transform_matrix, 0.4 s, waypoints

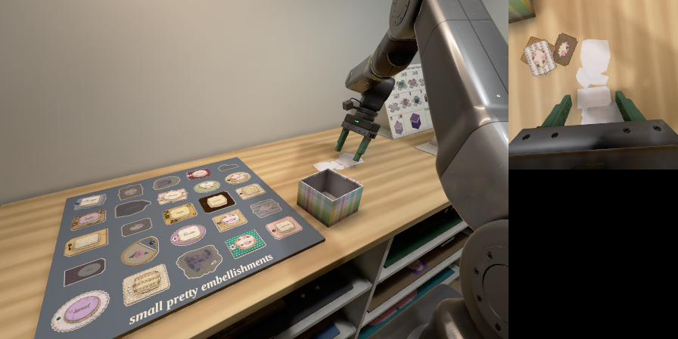R 596 -361 39, 2 36 -93, 100 -5 0, 75. Base. Camera 85 276 403, 77 -41 -49, -48 -88 -1
matrix: 0.052 0.998 0.017 0.596 0.933 -0.055 0.356 -0.361 0.356 -0.002 -0.934 0.039; gripper: 0.075
base: 0.000 0.000 0.000

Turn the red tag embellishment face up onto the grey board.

matrix: 0.073 0.997 0.038 0.598 0.931 -0.081 0.356 -0.358 0.358 0.009 -0.934 0.017
